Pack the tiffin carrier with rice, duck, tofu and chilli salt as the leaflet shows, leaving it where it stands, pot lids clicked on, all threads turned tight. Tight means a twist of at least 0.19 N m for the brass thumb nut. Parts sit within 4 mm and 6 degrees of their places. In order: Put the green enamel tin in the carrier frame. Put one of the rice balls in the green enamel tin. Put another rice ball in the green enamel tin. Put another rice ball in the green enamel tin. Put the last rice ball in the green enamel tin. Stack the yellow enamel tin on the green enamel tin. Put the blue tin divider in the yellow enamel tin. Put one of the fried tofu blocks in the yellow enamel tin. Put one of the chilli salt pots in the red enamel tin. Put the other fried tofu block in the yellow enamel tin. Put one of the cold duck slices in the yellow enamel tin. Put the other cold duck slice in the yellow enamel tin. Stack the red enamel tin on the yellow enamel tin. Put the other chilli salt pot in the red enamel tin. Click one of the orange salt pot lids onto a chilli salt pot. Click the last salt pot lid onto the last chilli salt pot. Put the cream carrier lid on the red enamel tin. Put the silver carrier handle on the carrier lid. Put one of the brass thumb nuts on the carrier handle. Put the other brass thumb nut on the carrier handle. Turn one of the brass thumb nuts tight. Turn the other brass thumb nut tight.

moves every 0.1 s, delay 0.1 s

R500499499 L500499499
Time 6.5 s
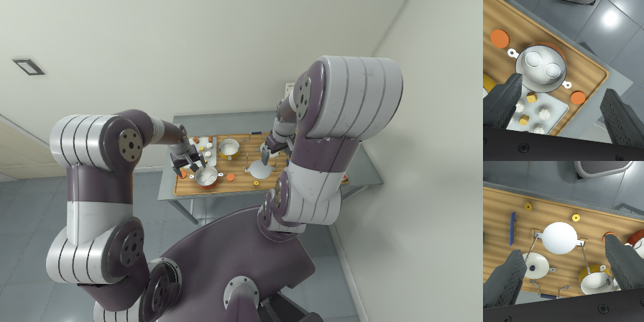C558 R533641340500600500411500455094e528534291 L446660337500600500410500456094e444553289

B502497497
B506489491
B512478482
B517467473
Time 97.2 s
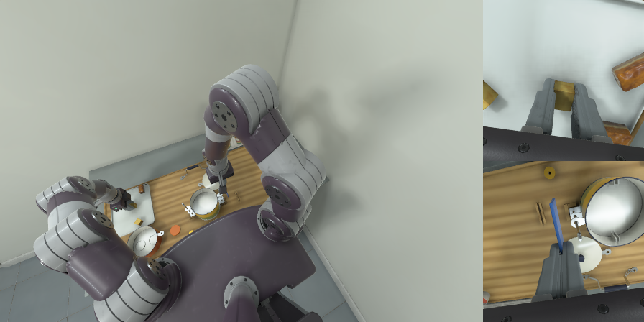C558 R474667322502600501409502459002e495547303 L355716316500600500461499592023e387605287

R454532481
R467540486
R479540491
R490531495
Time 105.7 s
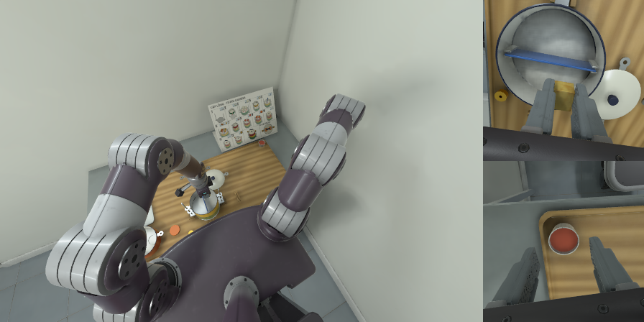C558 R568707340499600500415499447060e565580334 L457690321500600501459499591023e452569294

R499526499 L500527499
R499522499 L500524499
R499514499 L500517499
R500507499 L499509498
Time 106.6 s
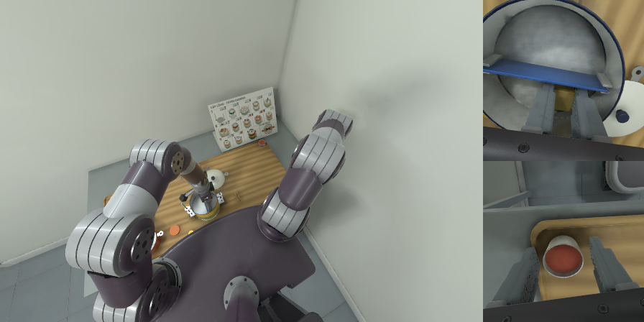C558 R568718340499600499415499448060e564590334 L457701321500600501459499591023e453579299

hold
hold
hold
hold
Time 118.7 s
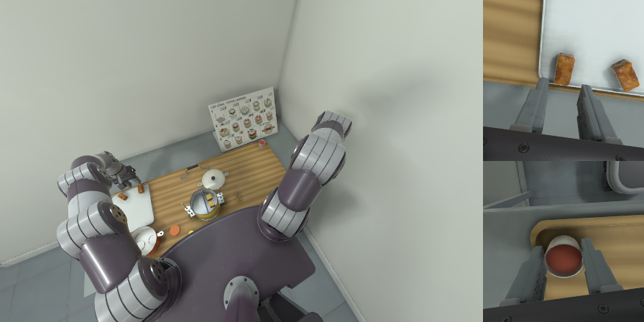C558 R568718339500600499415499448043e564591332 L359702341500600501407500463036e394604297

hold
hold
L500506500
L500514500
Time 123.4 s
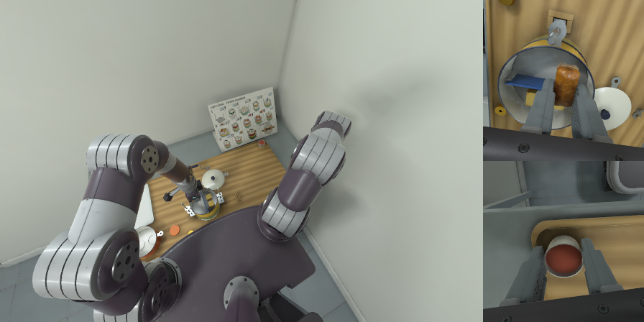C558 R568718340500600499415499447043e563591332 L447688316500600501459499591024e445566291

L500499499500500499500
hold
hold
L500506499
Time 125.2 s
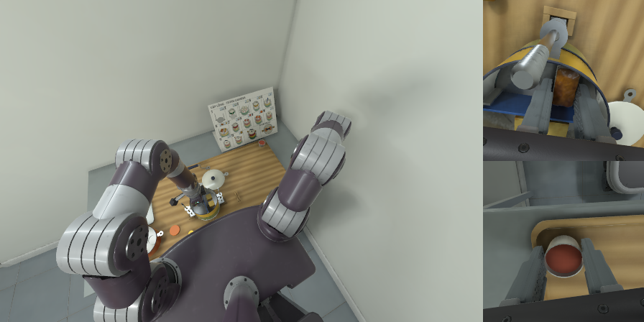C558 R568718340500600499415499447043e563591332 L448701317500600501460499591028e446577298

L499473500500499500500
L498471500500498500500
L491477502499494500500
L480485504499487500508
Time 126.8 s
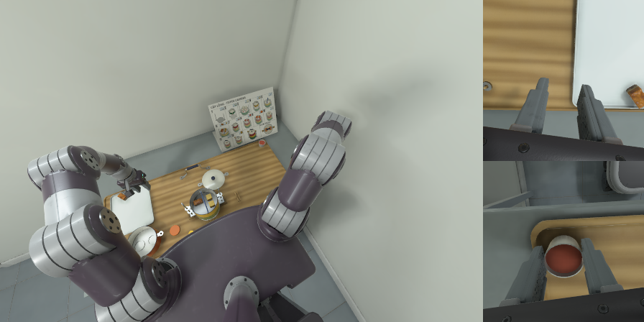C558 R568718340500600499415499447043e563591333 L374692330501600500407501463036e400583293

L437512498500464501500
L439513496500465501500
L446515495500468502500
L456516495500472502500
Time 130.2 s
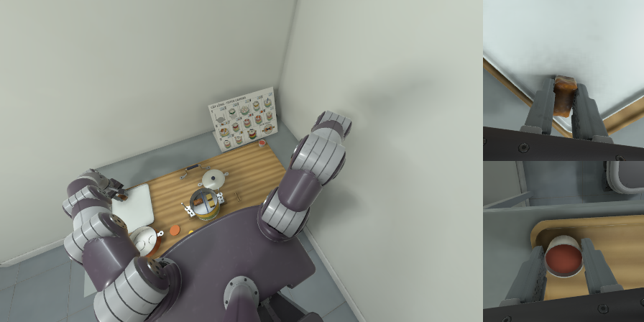C558 R568718339500600499415499447043e564591333 L340716328499600500455500411024e384624288

hold
hold
L501490499
L505480498501498500500
L517469497501494500500
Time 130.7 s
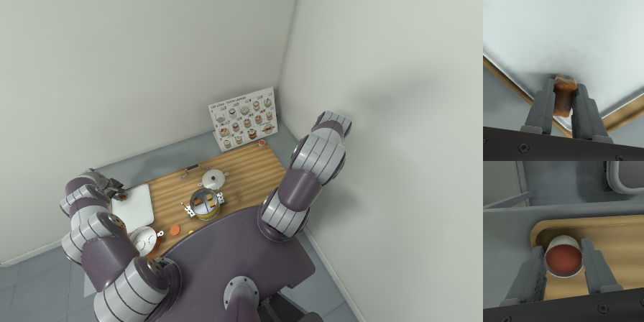C558 R568718339500600499415499447043e564591332 L341713328499600501456500410024e385618289

L532463494500491500500
L544461492499489499500
L550463490499488499500
L553466490499488499500
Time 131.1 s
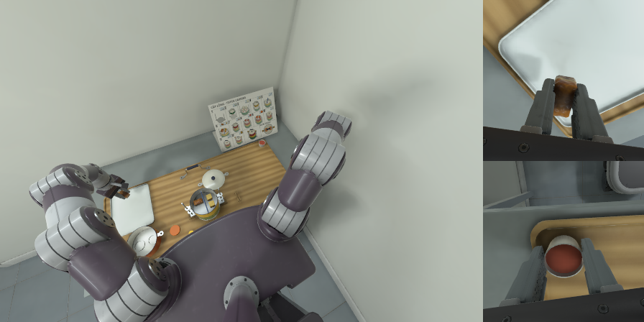C558 R568718339500600499415499448043e564591332 L357698325498600501470500405024e392592289

L554468489500488499500
L555470489500488499500
L555471489499488498500
L556473489499488498500
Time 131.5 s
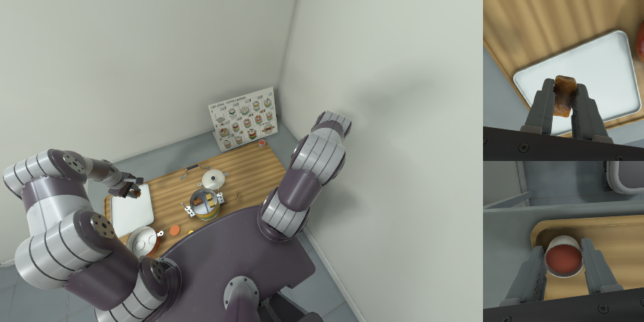C558 R568718340500600499415499448043e563591333 L380685321498600501487501401024e405572287

L557474489499488499500
L557476489499488499500
L557477489500488498500
L558478489500488498500
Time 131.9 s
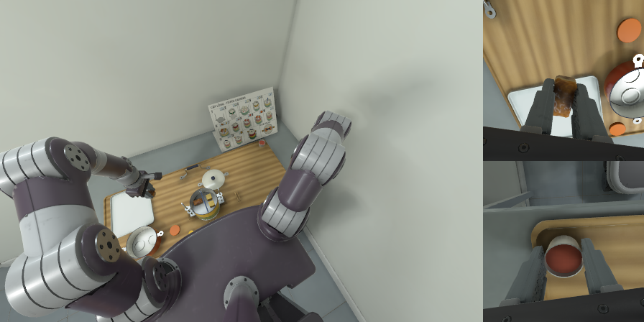C558 R568718340500600499415499448043e563591333 L404675316498600501505501400024e421559282

L559480489499488499500
L560484489499488499500
L560487488500488499500
L559494488500488498500
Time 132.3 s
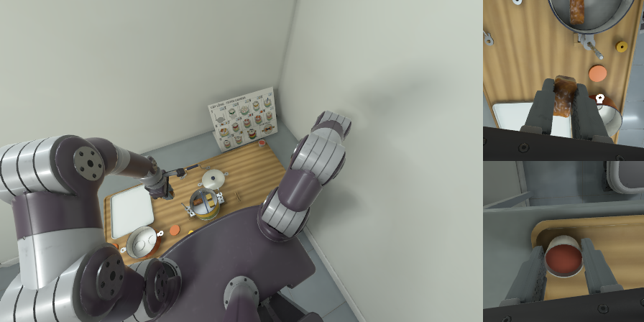C558 R568718340500600499415499448043e563591333 L429668312498600501522501403024e436551276

L557502489500489498500
L547515491500490499500
L533527493500491499500
L518537495500493498500
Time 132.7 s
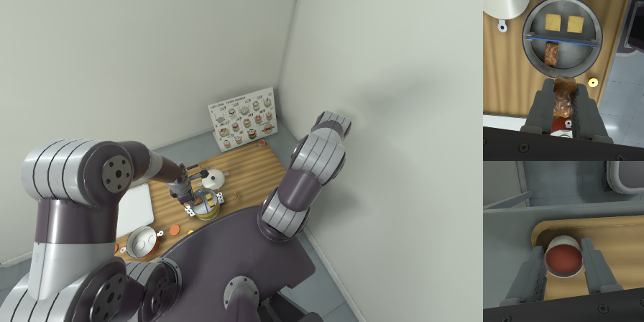C558 R568718340500600499415499448043e563591333 L449674308498600501537501407024e446554279

L507540498500496498500
L501532499
L500520499
L500509498
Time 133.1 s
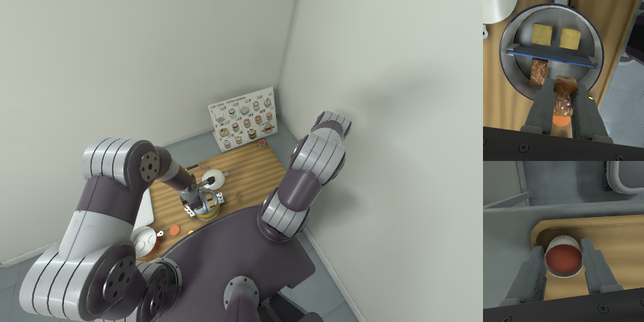C558 R568718340500600499415499447043e563591332 L451687308499600500540500408024e448564287

hold
hold
hold
L499506500
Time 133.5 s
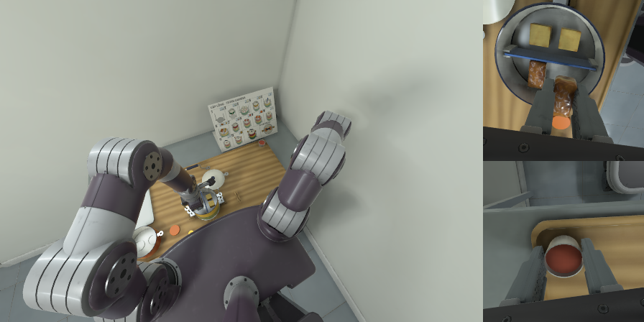C558 R568718340500600499415499447043e563591333 L451688308500600500540500408024e448564288

L499514500500499500500
L499522499
L499527498e502522520
L500524499e502521515
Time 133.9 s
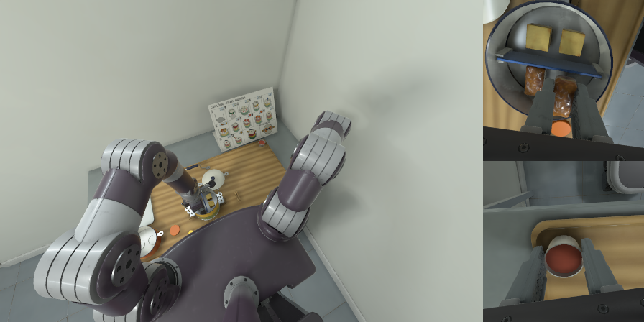C558 R568718340500600499415499448043e563591333 L451697308500600500541500409024e449572293

L500517499e501516507
L500509498e500509501
L499503499501500500504e500503501
L499501499e500501500
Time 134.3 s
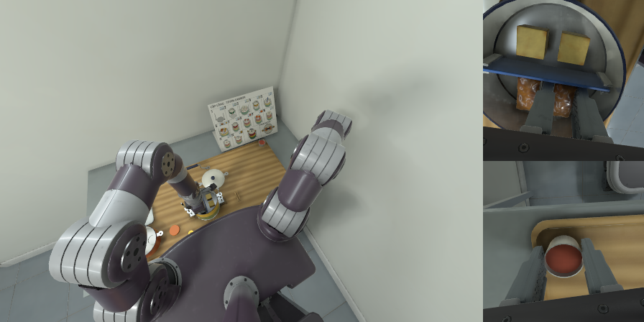C558 R568717340500600499415499447043e563590333 L451701308500600500541500409027e449576295

Le500500500
hold
hold
L500500499
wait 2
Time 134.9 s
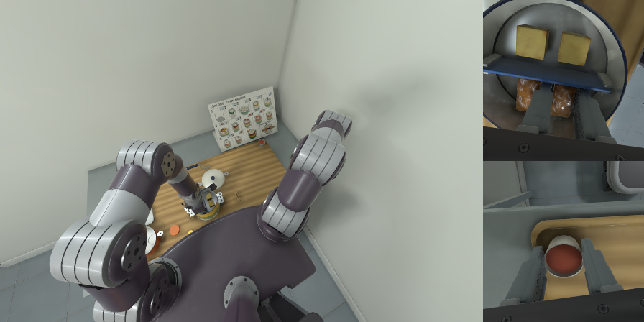C558 R568717340500600499415499447043e563590333 L451701308500600500541501409028e449576295

hold
L499494499
L499488500
L498488504
L496491508
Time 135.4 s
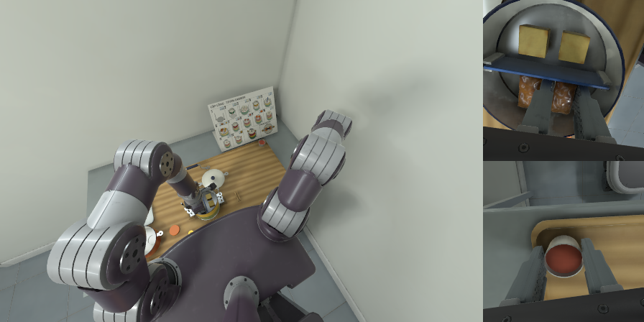C558 R568717340500600499415499447043e563590333 L451698308500600501541501409028e449573294

L495495509
L496498508500500500540
L497499504500500500540
L499499501500500500537
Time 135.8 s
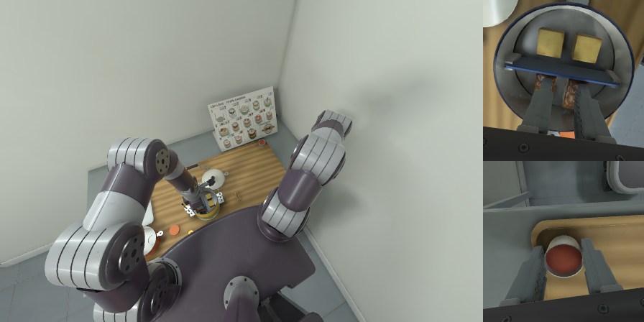C558 R568717340500600499415499447043e563590332 L449697312500600500541501409048e447572295

hold
L500500499
L499504498
L499508498
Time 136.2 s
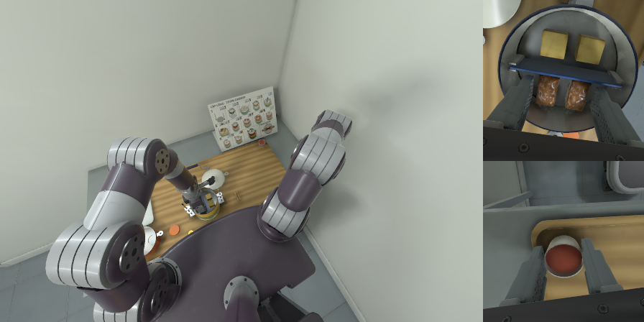C558 R568717340500600499415499447043e563590333 L449697312500600500541501409069e447573295

L499509499
L500508499
L500505499
hold
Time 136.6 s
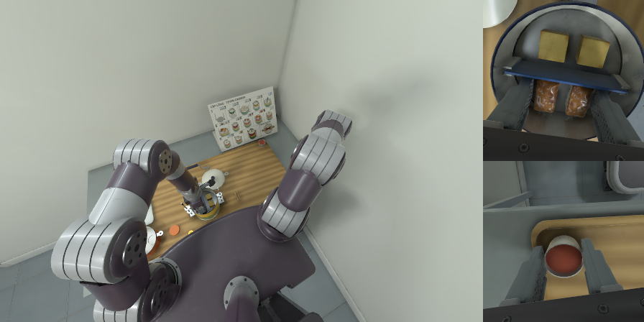C558 R568717340500600499415499447043e563590332 L449701312500600500541500409069e448576297

hold
L499500499500500500497
L499500499500500500496
hold
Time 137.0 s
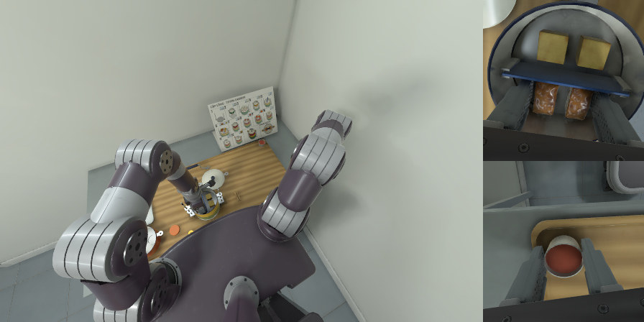C558 R568717340500600499415499447043e563590333 L449701312499600500541500409065e447576297

L500499499501500500497
hold
L500499498500500499497
hold
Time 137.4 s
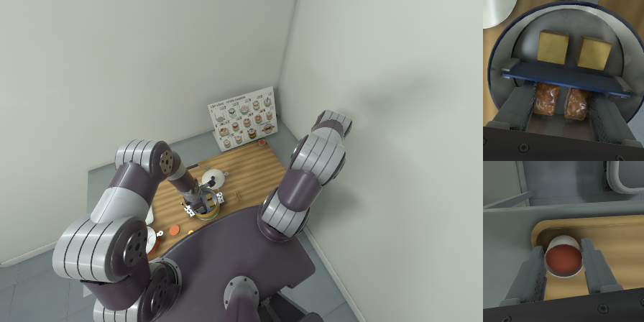C558 R568717340500600499415499447043e563590333 L449701312500600501541501409059e447576297

L499500499500500500497
hold
L500499499500500500497
L500499499500500500505
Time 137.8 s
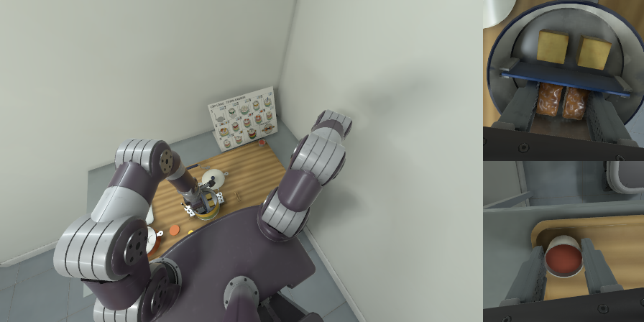C558 R568717340500600499415499447043e563590333 L449701312500600501541501409053e447576297

hold
hold
hold
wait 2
L499489499
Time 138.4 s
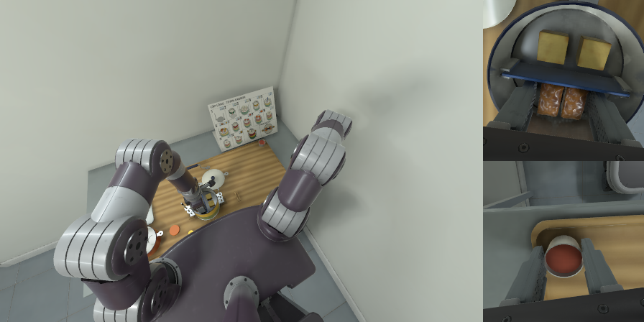C558 R568717340500600499415499447043e563590333 L449701312500600500541500409061e447576297

L499478499
L499472499
L498471498
L488476495
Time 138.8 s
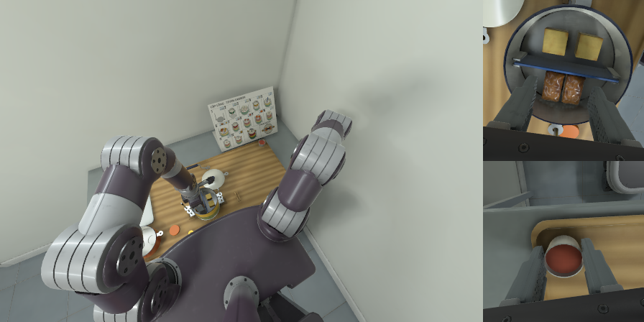C558 R568717340500600499415499447043e563590333 L449691312500600501541501409061e447567292

L475483490500500500463
L458491484
L445497479
L439502476
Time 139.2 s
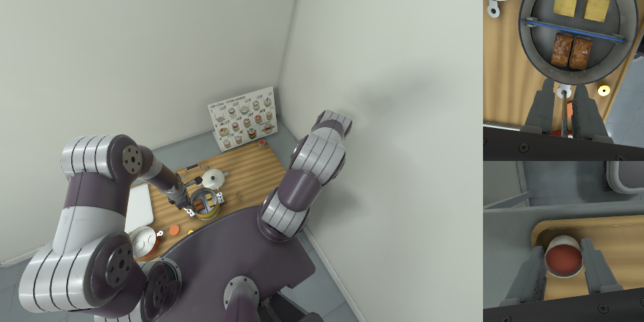C558 R568717340500600499415499447043e563590333 L433686307500600501541501409024e435562287

L438505476
L438507475
L437508475
L437511475
